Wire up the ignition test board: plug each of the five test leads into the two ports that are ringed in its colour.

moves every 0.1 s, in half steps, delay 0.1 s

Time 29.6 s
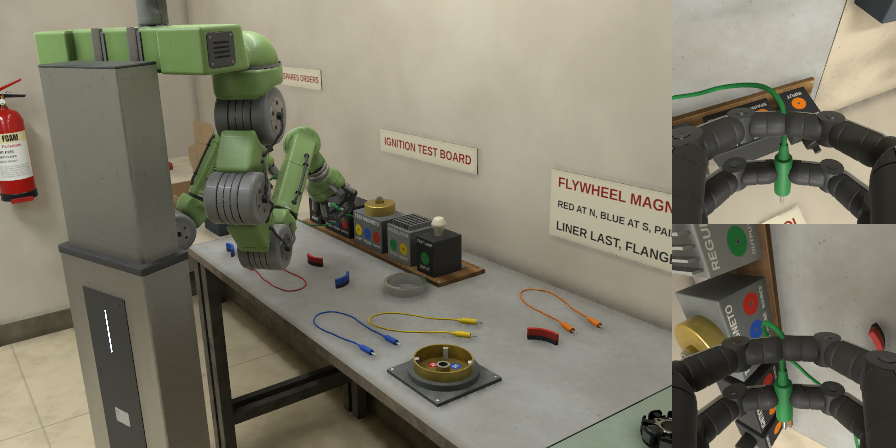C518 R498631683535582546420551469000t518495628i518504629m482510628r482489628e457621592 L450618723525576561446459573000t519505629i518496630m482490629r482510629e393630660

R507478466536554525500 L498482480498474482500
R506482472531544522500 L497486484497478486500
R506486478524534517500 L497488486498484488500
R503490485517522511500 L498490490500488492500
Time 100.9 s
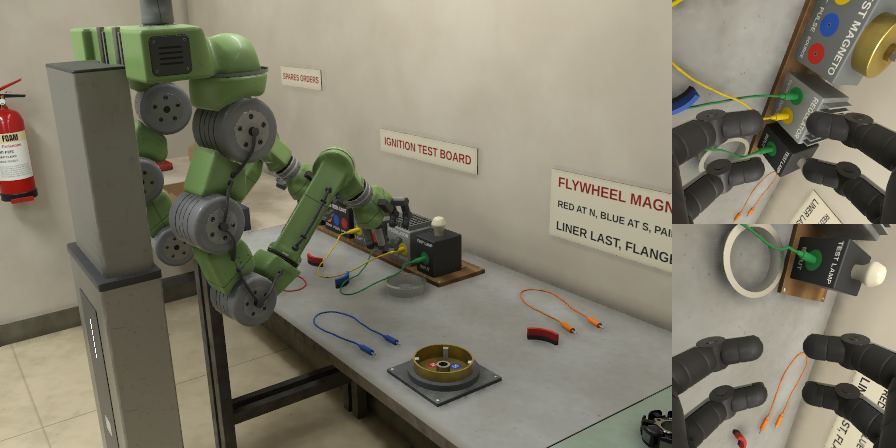C518 R528626617552573545544432559024t518480631i518520630m482520630r482480631e450630551 L492626674563573526543439567026t518521631i518479631m482479631r482521631e398630636

R498500498
hold
B497499497
B487494488
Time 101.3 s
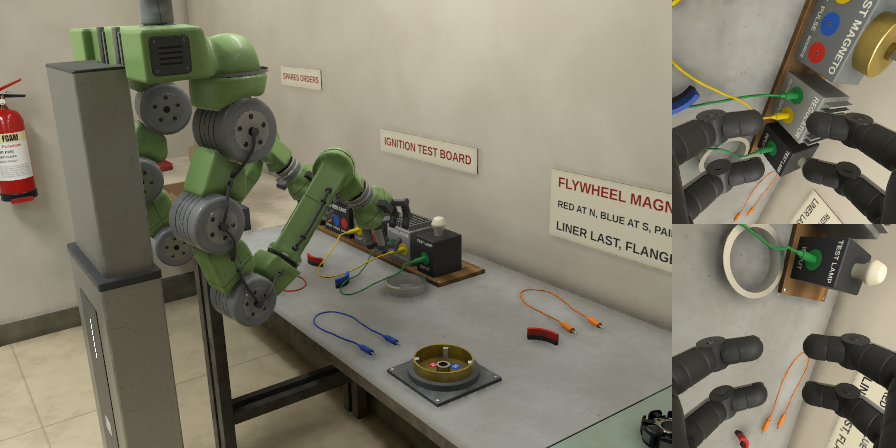C518 R528626616552573545545432558024t518480631i518520630m482520630r482480631e450630551 L493626674563573526543439567026t518521631i518479631m482479631r482521631e398630636

B473488476
B460483465
B450480457
B446479452
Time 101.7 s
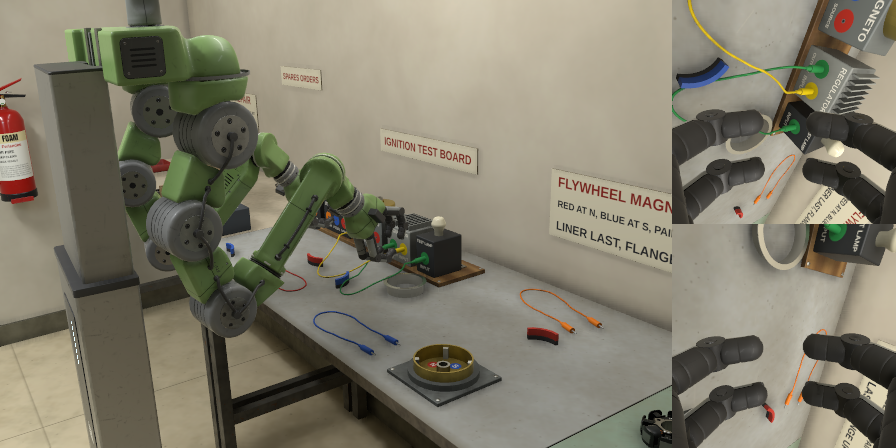C518 R522626597555573540549433555024t518480631i518520630m482520630r482480631e441630539 L492626657565573520549440563026t518521631i518479631m482479631r482521631e395630628

B447479453
B454482459
L504504509498500500500 B463485467
L504504509 B476491478
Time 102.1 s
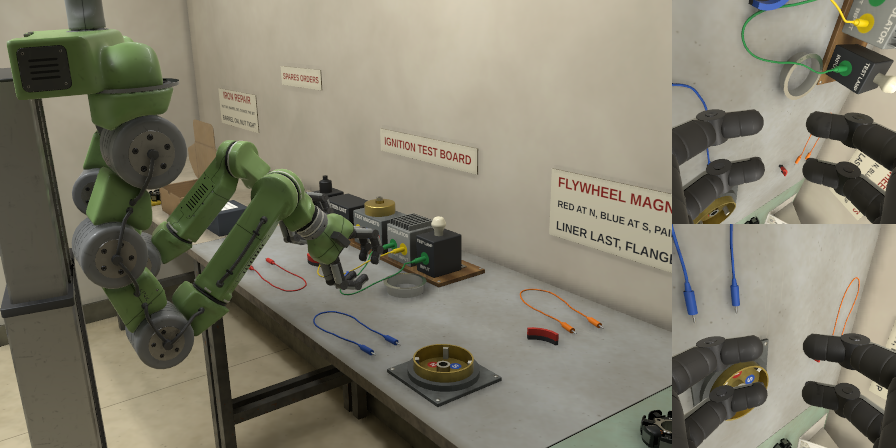C518 R508625565560572534555432548024t518480631i518520630m482520630r482480631e420630517 L485625628567573513556439556026t518521631i518479631m482479631r482521631e386630611

B490496490
hold
hold
hold
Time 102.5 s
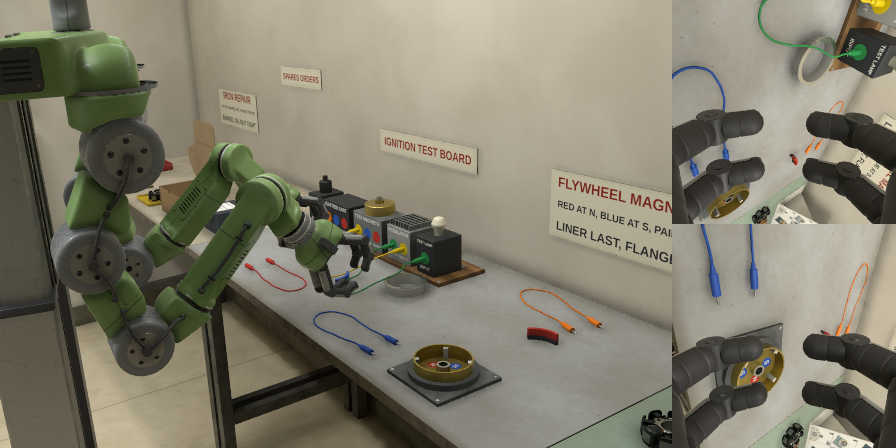C518 R504625556561572531557432546024t518480631i518520630m482520630r482480631e413630511 L483626621568573510558439554026t518521631i518479631m482479631r482521631e383630607

hold
hold
R504500479498502498500t500499500i500501500m500501500r500499500 L501496487498500502500 B500500500
R521506463492504500500 L513500477497500505500
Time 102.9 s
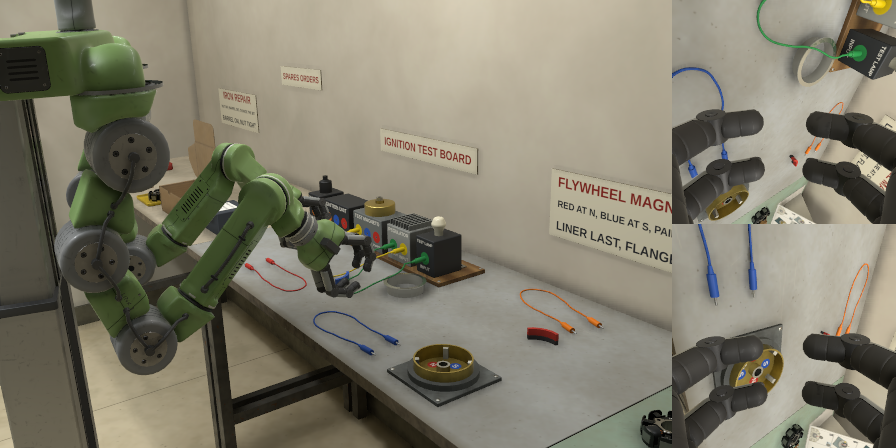C518 R505626557561573531557432546024t518480631i518520630m482520630r482480631e413630511 L484626621567573510558440555026t518521631i518479631m482479631r482521631e383630607

R538512439485506499500 L530510459494502511500
R549514420481508498500 L542520440493502516500
R550516410481508496500 L549534424492504518500
R550514408481508496500 L552548415490504519500
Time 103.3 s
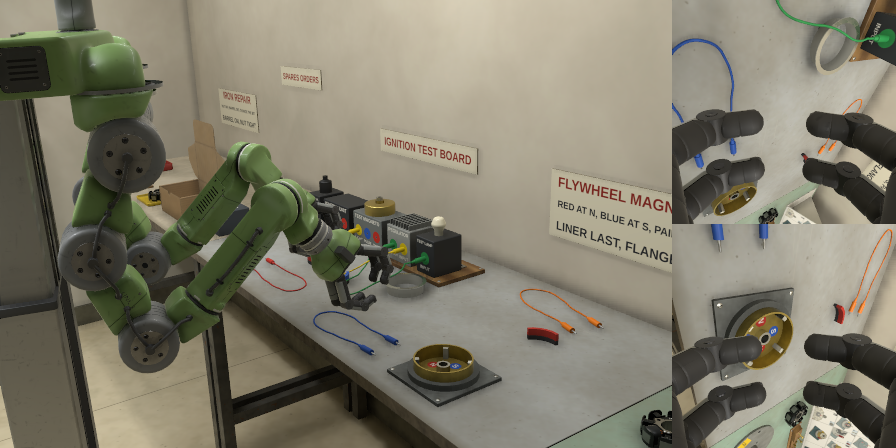C518 R513629542563575520559437551026t518479631i518521630m482521631r482479631e415630513 L491629611560580506564448556026t518521631i518479631m482479631r482521631e392629608

R539512424483508497500 L552556415488504521500
R527508445487506499500 L552560415488504521500
R515502472491504498500 L552560417488504519500
R502500491 L551560422490504519500
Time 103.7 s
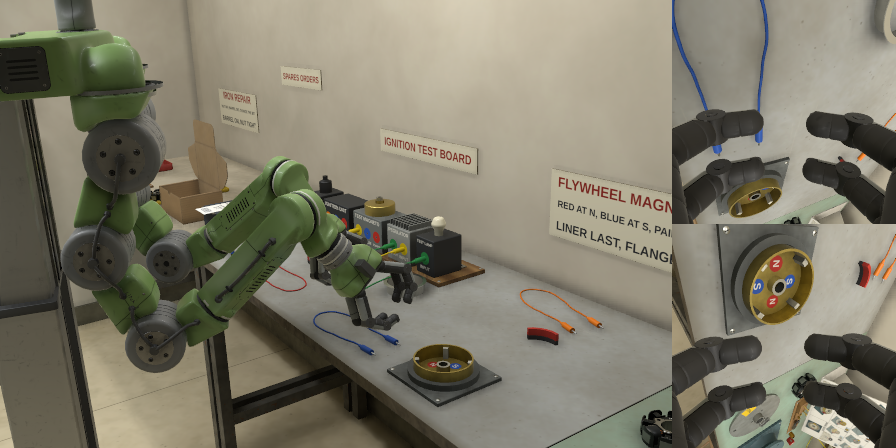C518 R521631527565575510560441555026t518479631i518521630m482521631r482479631e419630513 L502642592547588498572463558026t518521631i518479631m482479631r482521631e406627605

L542558436491502516500
L528552451492502512500
L515538472
L506524489496502501500
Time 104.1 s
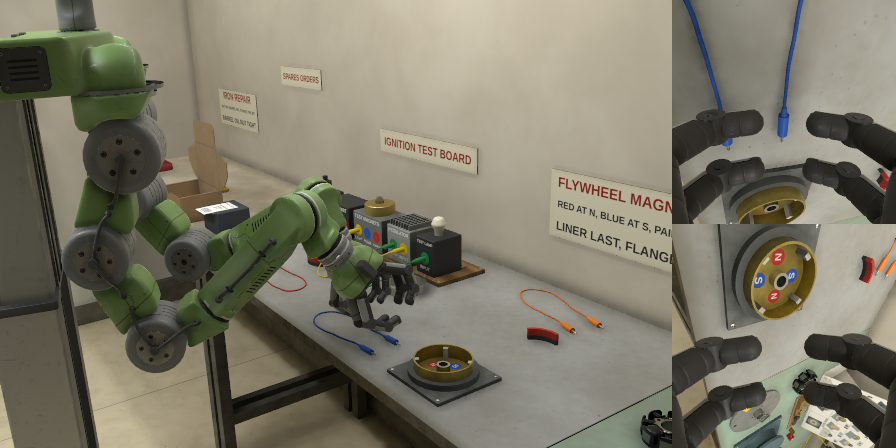C518 R521631527565575508560442555026t518479631i518521630m482521631r482479631e419630513 L510654579537593493577474559026t518521631i518479631m482479631r482521631e417625601

L500512498
hold
hold
hold
